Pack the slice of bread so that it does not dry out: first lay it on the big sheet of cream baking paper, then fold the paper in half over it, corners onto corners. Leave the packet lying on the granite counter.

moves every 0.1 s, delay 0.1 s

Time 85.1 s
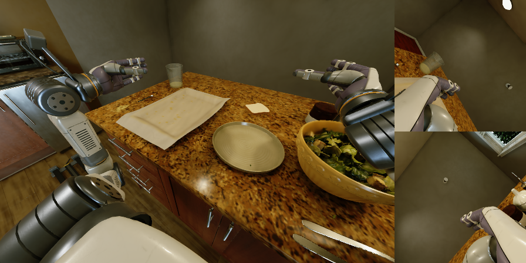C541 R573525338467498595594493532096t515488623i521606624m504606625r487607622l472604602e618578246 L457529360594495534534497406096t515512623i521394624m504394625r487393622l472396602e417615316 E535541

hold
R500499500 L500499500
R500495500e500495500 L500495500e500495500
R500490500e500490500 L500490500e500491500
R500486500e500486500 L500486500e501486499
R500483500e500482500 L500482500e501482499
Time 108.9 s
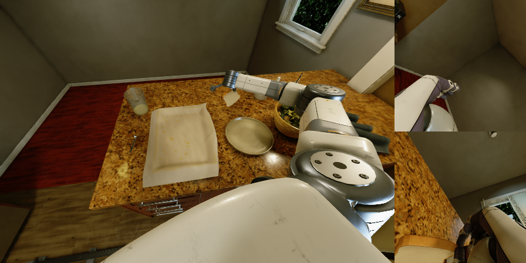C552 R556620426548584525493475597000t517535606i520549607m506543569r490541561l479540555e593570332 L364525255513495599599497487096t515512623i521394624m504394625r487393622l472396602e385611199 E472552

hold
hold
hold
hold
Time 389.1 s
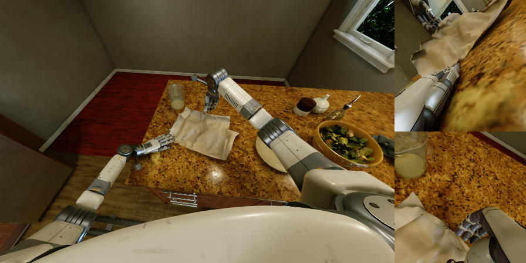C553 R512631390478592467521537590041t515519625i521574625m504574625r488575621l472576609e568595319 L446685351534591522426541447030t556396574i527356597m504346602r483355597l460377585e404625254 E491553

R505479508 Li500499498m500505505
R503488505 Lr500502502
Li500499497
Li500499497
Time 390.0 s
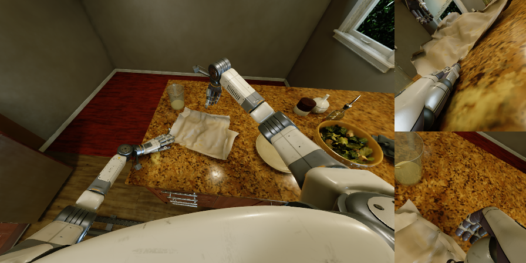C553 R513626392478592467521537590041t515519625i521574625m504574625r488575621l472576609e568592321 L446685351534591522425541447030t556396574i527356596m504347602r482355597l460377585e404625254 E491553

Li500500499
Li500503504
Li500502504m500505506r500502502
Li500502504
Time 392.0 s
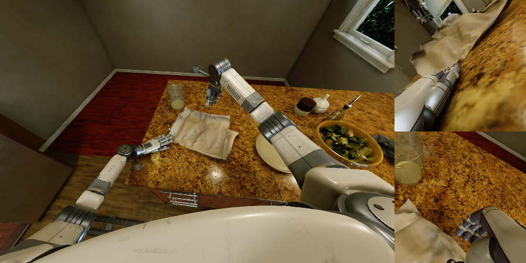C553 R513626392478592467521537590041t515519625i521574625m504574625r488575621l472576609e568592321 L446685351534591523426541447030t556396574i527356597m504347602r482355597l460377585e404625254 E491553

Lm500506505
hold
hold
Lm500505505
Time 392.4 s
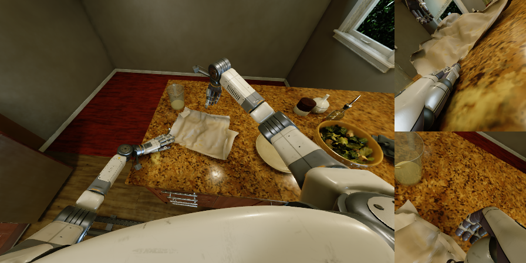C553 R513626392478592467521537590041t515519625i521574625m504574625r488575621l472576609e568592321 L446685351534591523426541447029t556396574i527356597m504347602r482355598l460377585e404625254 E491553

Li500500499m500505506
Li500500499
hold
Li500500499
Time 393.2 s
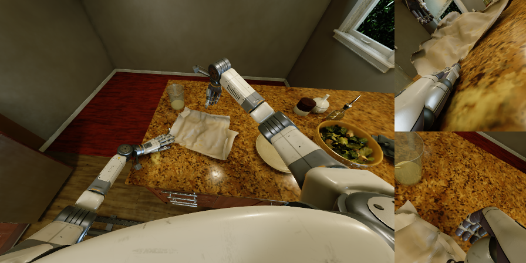C553 R513626392478592467521537590041t515519625i521574625m504574625r488575621l472576609e568592321 L446685351535591523426541447029t556396574i527357598m504347602r482356598l460377585e404625254 E491553

Li501498493
Li500499498
Li500498500
Li500501504m501505505
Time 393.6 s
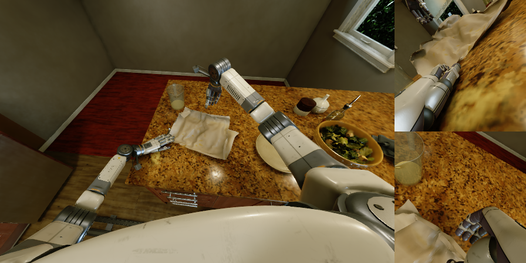C553 R513626392478592467521537590041t515519625i521574625m504574625r488575621l472576609e568592321 L446685351534591523426541447030t556396574i527355593m504346602r482355597l460377585e404625254 E491553

Li500501503
Li500502503
hold
hold
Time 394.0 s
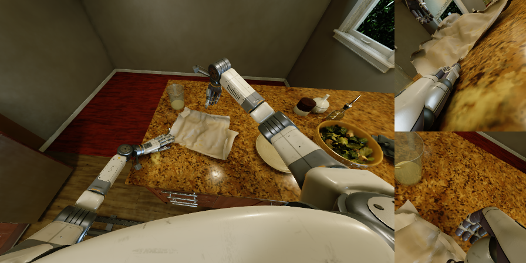C553 R513626392478592467521537590041t515519625i521574625m504574625r488575621l472576609e568592321 L446685351534591522426541447030t556396574i527356596m504347602r482355597l460377585e404625254 E491553

hold
hold
hold
hold
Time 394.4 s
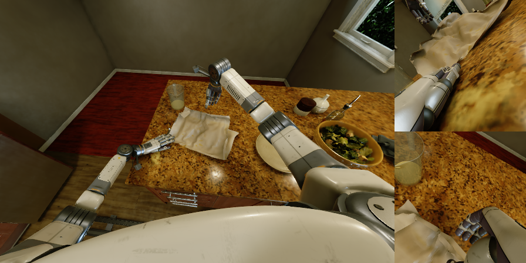C553 R513626392478592467521537590041t515519625i521574625m504574625r488575621l472576609e568592321 L446685351534591523426541447030t556396574i527356597m504347602r482355597l460377585e404625254 E491553

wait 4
R514501496503502501500t500496500i500505500m500505500r500505500l500506500 Lr499501502
R528501491506504501500 Lm500505505
R539502488508506502500
R542501487508506502500
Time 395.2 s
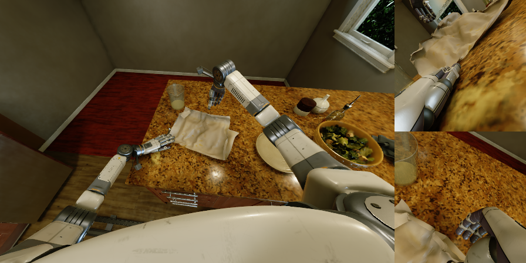C553 R521626389476593474524532592048t515516625i521579625m504579625r488579621l472582609e579596315 L446685351534591522426541447030t556396574i527356596m505346601r482355597l460377585e404625254 E491553

R544502486508506502500e546509472 Lr500501500
R542502486509506502500e545506470
R536502488508505502500e538504472 Lr501501501
R528502491506504502500 Lm500505506
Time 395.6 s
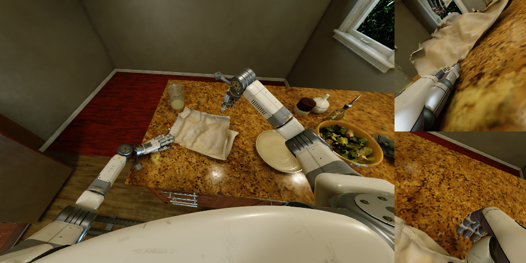C553 R538626384471595488531521593049t515515625i521579625m504579625r488579621l472582609e597599303 L446685351534591522426541447030t556396574i527356597m504347602r482355597l460377585e404625254 E491553

R517501495
Lr501502502
hold
hold
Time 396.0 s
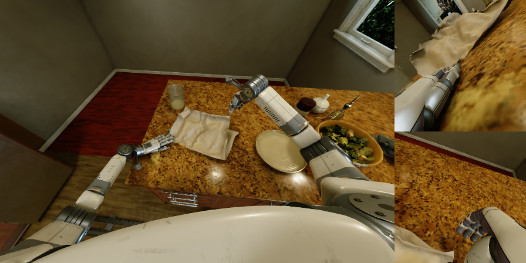C553 R544626382470595493534517593049t515515625i521579625m504579625r488579621l472582609e601599300 L445685351534591522426541447030t556396574i527356597m504346602r482355597l460377585e404625254 E491553

Lm500505506
hold
hold
hold
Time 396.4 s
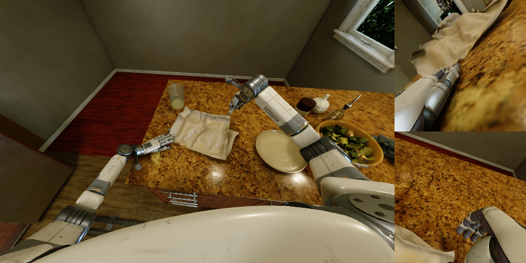C553 R544626382470595493534518593049t515515625i521579625m504579625r488579621l472582609e601599300 L445685351534591523426541447030t556396574i527356597m504346602r483355597l460377585e404625254 E491553

Lm500505505
hold
Lm500506505
Lr500501502
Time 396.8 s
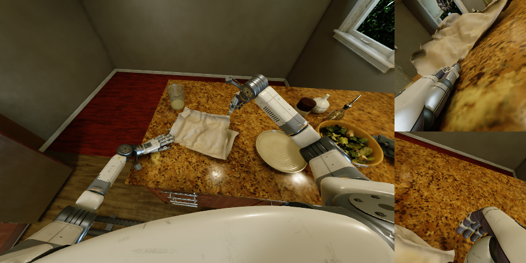C553 R544626382470595493534518592049t515515625i521579625m504579625r488579621l472582609e601599300 L446685351534591522426541447030t556396574i527356597m504346602r483355597l460377585e404625254 E491553

hold
hold
Lr499502502
Lm500505506
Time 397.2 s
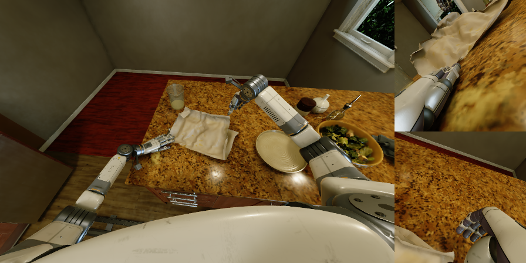C553 R544626382470595493534518593049t515515625i521579625m504579625r488579621l472582609e601599300 L446685351534591522426541447030t556396574i527356597m504347601r483355597l460377585e404625254 E491553

hold
hold
hold
hold
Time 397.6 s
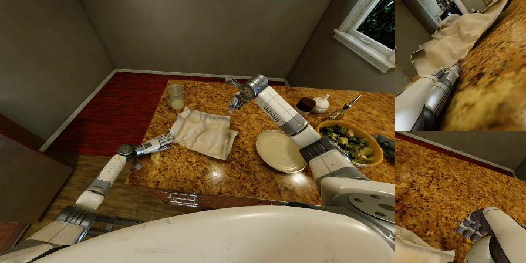C553 R544626382470595493534518593049t515515625i521579625m504579625r488579621l472582609e601599300 L446685351534591523426541447030t556396574i527356597m504347602r482355597l460377585e404625254 E491553

hold
hold
hold
hold
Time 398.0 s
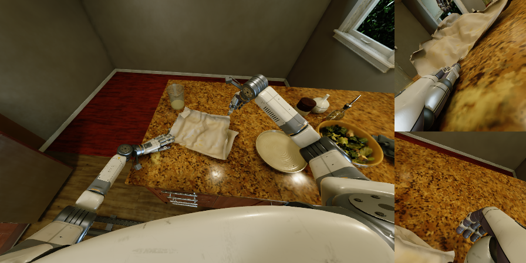C553 R544626382470595493534518593049t515515625i521579625m504579625r488579621l472582609e601599300 L446685351534591523426541447030t556396574i527356597m504347602r482355597l460377585e404625254 E491553

Lr500502501
hold
hold
Lr500502502
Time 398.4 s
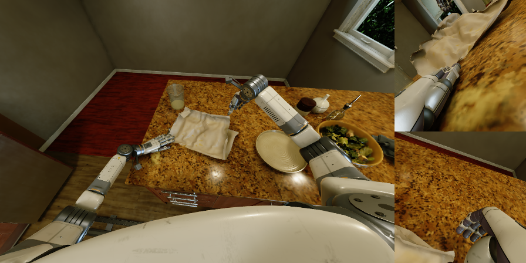C553 R544626382470595493534518593049t515515625i521579625m504579625r488579621l472582609e601599300 L446685351534591523426541447030t556396574i527356597m504347602r482356597l460377585e404625254 E491553

hold
hold
hold
hold
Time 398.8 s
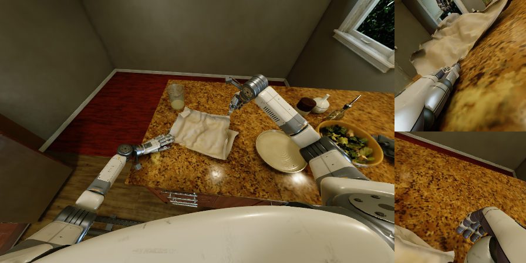C553 R544626382470595493534518593049t515515625i521579625m504579625r488579621l472582609e601599300 L446685351534591523426541447030t556396574i527356597m504347602r482356597l460377585e404625254 E491553

hold
Lr500501502
hold
hold
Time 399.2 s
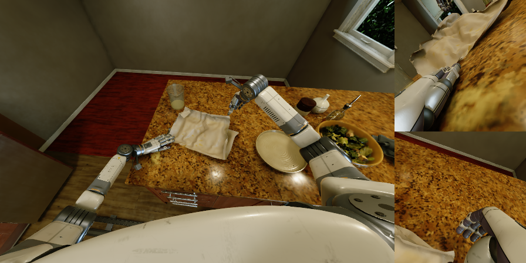C553 R544626382470595493534518593049t515515625i521579625m504579625r488579621l472582609e601599300 L446685351534591523426541447030t556396574i527356597m504347602r482355597l460377585e404625254 E491553

hold
Lr501501502
hold
hold
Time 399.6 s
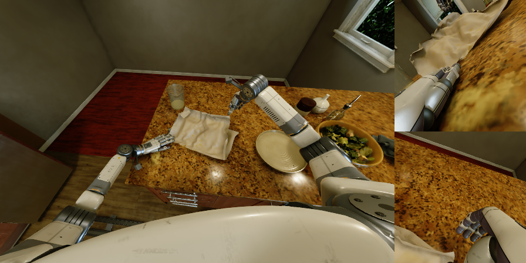C553 R544626382470595493534518593049t515515625i521579625m504579625r488579621l472582609e601599300 L446685351534591523426541447030t556396574i527356597m504347602r482355597l460377585e404625254 E491553

Lm500505506
hold
Lr500502501
hold
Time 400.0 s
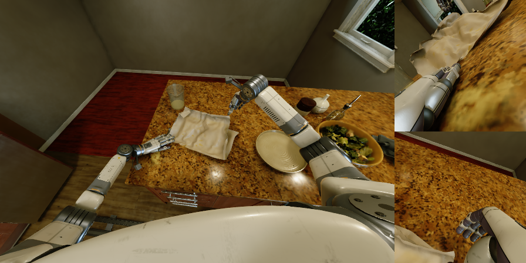C553 R544626382470595493534518593049t515515625i521579625m504579625r488579621l472582609e601599300 L446685351534591523426541447030t556396574i527356597m504346602r483355598l460377585e404625254 E491553

hold
Lr500501501
hold
hold
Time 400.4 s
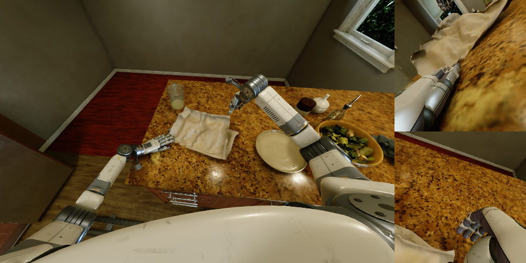C553 R544626382470595493534518593049t515515625i521579625m504579625r488579621l472582609e601599300 L445685351534591523426541447030t556396574i527356597m504346602r483355597l460377585e404625254 E491553

hold
Lm500506506
Lr499501501
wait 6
Lr500501502
Rt500504500i500498500m500497500r500498500l500498500
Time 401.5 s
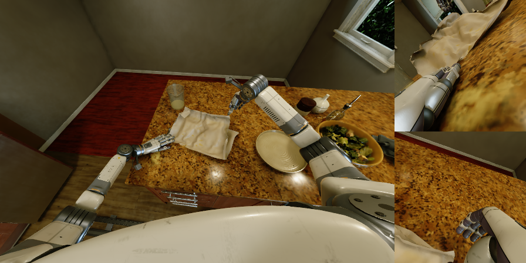C553 R544626382470595493534518593049t515515625i521579625m504579625r488579621l472582609e601599300 L446685351534591523426541447030t556396574i527356597m504347602r482355597l460377585e404625254 E491553

R500504500496500501500t500505499m500499500r500496500l500495500
R499509500490500503500t500503500i500499500m500499500r500499500l500499500
R498513501486500504500t500504500i500498500m500499500r500497500l500497500
R497516501485500505500t499500500r500499500l500499500
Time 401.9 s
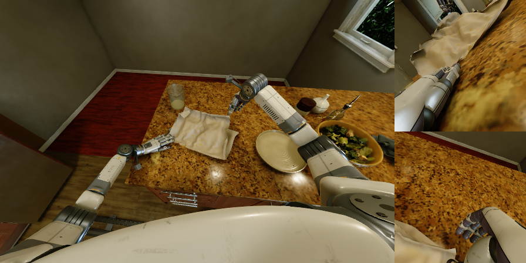C553 R544629382466592482533530590043t515519625i521577625m504578625r488577621l472579609e598599302 L446685351534591523426541447030t556396574i527356597m504347602r482355598l460377585e404625254 E491553

R496516499485500505500t500504500i500497500m500498500r500498500l500498500
R496516497487500504500t500499500m500497500
R496515497491499503500m500498500 Lr500501501
R496513497494499501500
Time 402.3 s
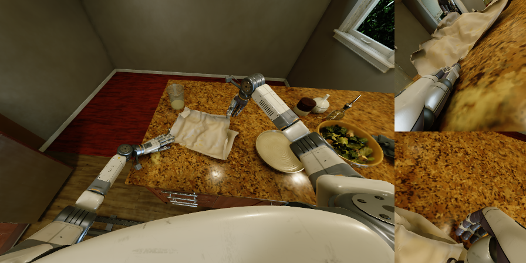C553 R542636380461585465530548583039t515520625i521575625m504575625r488575621l472577609e594600305 L446685351534591523426541447030t556396574i527356597m504347602r482355598l460377585e404625254 E491553

R496511497497500500500
R495511496
R495511496
R495511496 Lr501502501
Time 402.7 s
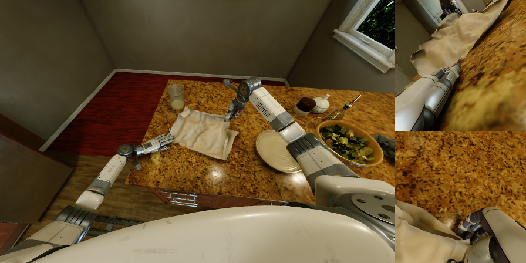C553 R540640378461584463530550581040t515519625i521575625m504575625r488575621l472577609e593602305 L446685351534591523426541447030t556396574i527356597m504347602r482355597l460377585e404625254 E491553

R496508497
hold
Lr500501501
hold
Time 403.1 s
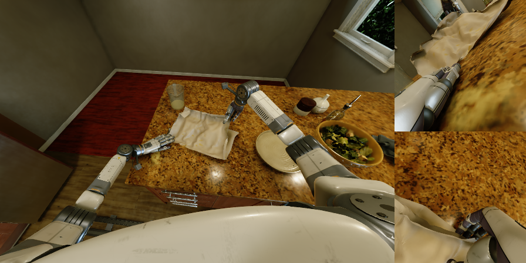C553 R539642377461584463530550581040t515519625i521575625m504575625r488575621l472577609e592603304 L446685351534591522426541447030t556396574i527356597m504347602r483355597l460377585e404625254 E491553

Lr500501502
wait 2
Rt500501500i500499500m500499500l500499500
Rt500505500i500495500m500495500r500496500l500495500
Ri500495500m500495500
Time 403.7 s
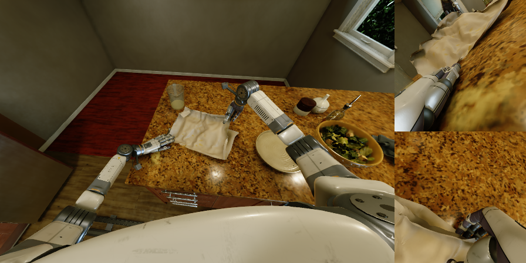C553 R539642377461584463530550581037t515521625i521573625m504573625r488574621l472576609e592603304 L446685351534591523426541447030t556396574i527356597m504347602r483355597l460377585e404625254 E491553

Rt500505500i500495500m500495500r500496500l501495500
Rt500505500i500495500m500495500r500496500l501495500
Rt500505500i500495500m500495500r500496500l500495500
Rt500505500i500495500m500495500r500496500l500495500
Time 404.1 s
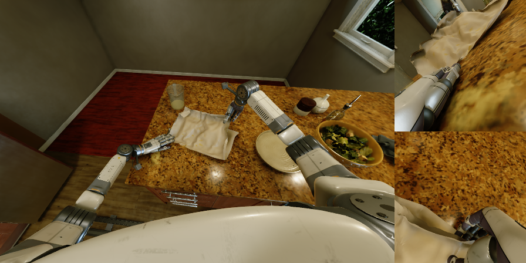C553 R539642377461584463530550581024t515527625i521566626m504566625r488568621l473569609e592603304 L446685351534591523426541447030t556396574i527356597m504347602r483355597l460377585e404625254 E491553

Rt500505500i500494500m500495500r500496500l500495500 Lr499501501
Rt500505500i500494500m500495500r500496500l500495500
Rt500505500i500494500m500495500r500496500l500495500
Rt500505500i500494500m500495500r500496500l500495500
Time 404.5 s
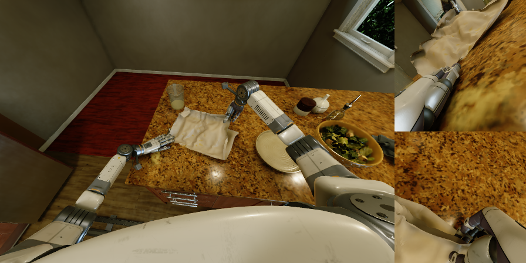C553 R539642377461584463530550581012t515533625i521559626m504560626r488564621l472563609e592603304 L446685351534591523426541447030t556396574i527356597m504347602r482355597l460377585e404625254 E491553

Rt500505500i500494500m500495500r500496500l500495500
Rt500505500i500494500m500494500r500496500l500495500
Rt500505500i500494500m500494500r500496500l500495500
Rt500506500i500493499m500494500r500496500l500494500
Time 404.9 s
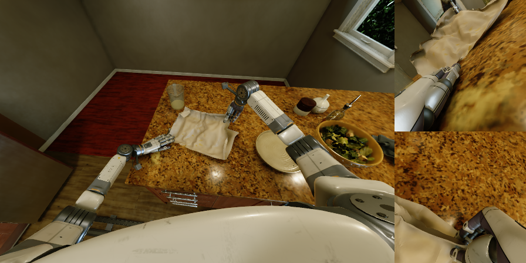C553 R539642377461584463530550581000t515538625i521553626m504554626r488559621l472557609e592603304 L446685351534591523426541447030t556396574i527356597m504347602r482355597l460377585e404625254 E491553

Rt500507499i500494498m500494499r500496500l500494500
Rt500508499m500494499r500496500l500494500
Rt500512496i499495498m500496498r500491500
Rt501520493i499492497m500494497
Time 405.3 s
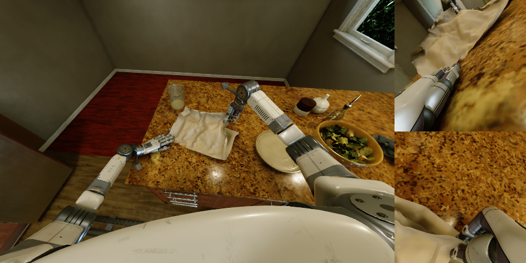C553 R539642377461584463530550581000t514537626i521548625m504550626r488553622l472550610e592603304 L446685351534591523426541447030t556396574i527356597m504347602r482355597l460377585e404625254 E491553

Rt503525491i498489496m501493497 Lr500501502
Rm501494497
hold
Lr500501501
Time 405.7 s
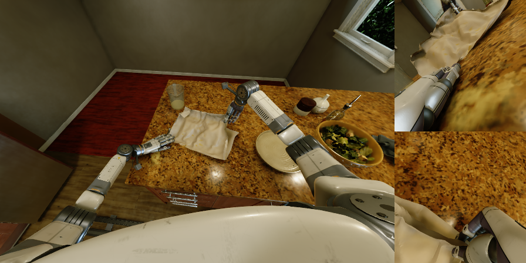C553 R539642377461584463530550581000t513541625i520550626m504551627r488547621l472549609e592603304 L446685351534591523426541447030t556396574i527356597m504347602r482355598l460377585e404625254 E491553

Lr500500499
hold
Lr500501501
Lm500505506
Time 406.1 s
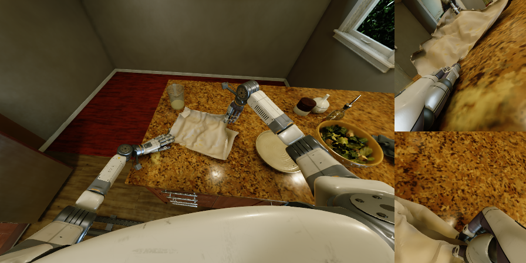C553 R539642377461584463530550581000t513542625i520550626m504551627r488547621l472549609e592603304 L446685351534591522426541447030t556396574i527356597m504346602r482355597l460377585e404625254 E491553

Lr500501501
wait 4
Lm500506506
Lr501501501
Li499501501m500506505
hold
Lr500501502
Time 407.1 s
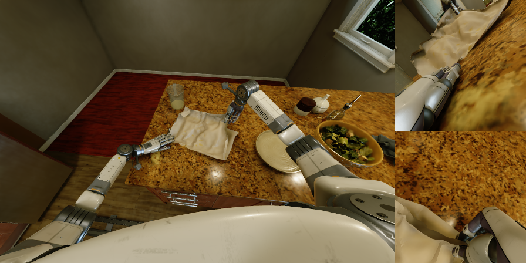C553 R539642377461584463530550581000t513542625i520550626m504551627r488547621l472549609e592603304 L446685351534591522426541447030t556396574i527356597m504347602r483355597l460377585e404625254 E491553

Li500501500
hold
Lm500505506
Li500500501
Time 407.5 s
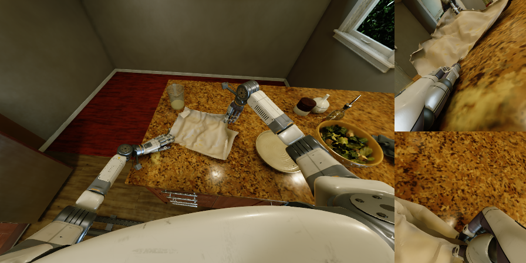C553 R539642377461584463530550581000t513542625i520550626m504551627r488547621l472549609e592603304 L446685351534591522426541447029t556396574i527357596m504347601r483355597l460377585e404625254 E491553

Li500501501
Li500500501
hold
hold
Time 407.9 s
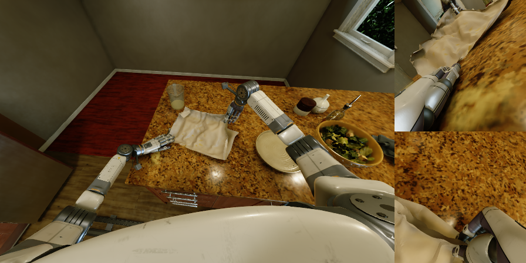C553 R539642377461584463530550581000t513542625i520550626m504551627r488547621l472549609e592603304 L446685351534591522426541447030t556396574i527356597m504347602r483355597l460377585e404625254 E491553

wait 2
Lm500505506
hold
R502501500499501500500
R507505497497503500500
R511509494495506499500 Lm500506506r499502501
R513511492494507499500
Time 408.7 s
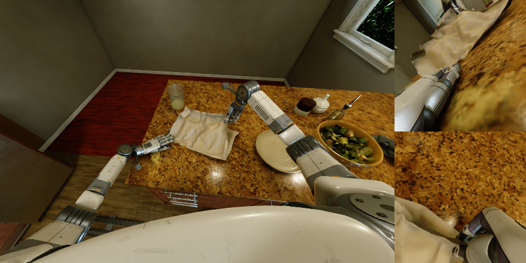C553 R541643376460583462532552579000t513542625i520550626m504551627r488547621l472549609e593603303 L446685351534591523426541447030t556396574i527356597m504346602r483355597l460377585e404625254 E491553

R514511492494507499500
R514511493494507499500t504520492
R513511494493508500500
R513511494493508500500 Lr500501502
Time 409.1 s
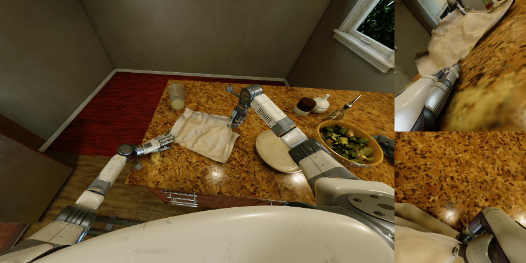C553 R546648373456580459541558570000t513542625i520550626m504551627r488547621l472549609e595604301 L446685351534591522425541448030t556396574i527356597m505346602r482356597l460377585e404625254 E491553

R512512495494508500500
R511512496494508501500
R511513496493508502500 Li500501501
R511513497493507501500
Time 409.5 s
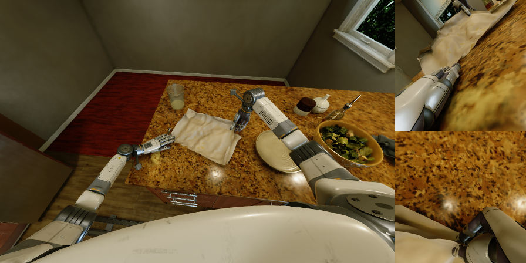C553 R550653370450575457548565559000t513542625i520550626m504551627r488547621l472549609e595605299 L446685351534591522425541448030t556396574i527356596m505347602r482355597l460377585e404625254 E491553

R509512497494507501500 Li500502501m498506506
R505506499
R503502500 Lm498506507
hold
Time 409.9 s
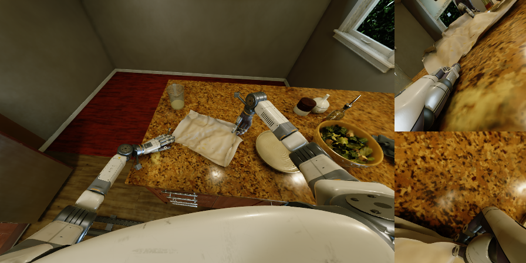C553 R553656369445571456551570551000t513542625i520550626m504551627r488547621l472549609e595606299 L446685351534591522425541448029t556396574i527357597m505347602r482355598l460377585e404625254 E491553

Li500501501
Li500501502
hold
hold
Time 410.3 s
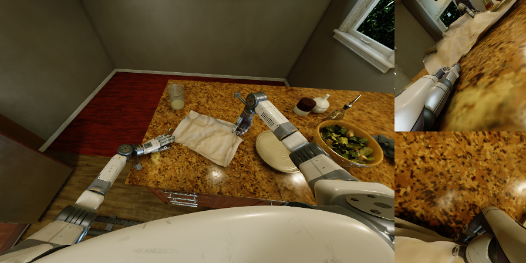C553 R553656369446571456551570551000t513542625i520550626m504551627r488547621l472549609e595606299 L446685351534591522425541448029t556396574i527357597m505346602r482355597l460377585e404625254 E491553

Li500500501m497507507
L498501499498499502500
L497492499497499503500
L495483500497500505500i500499499m498506506
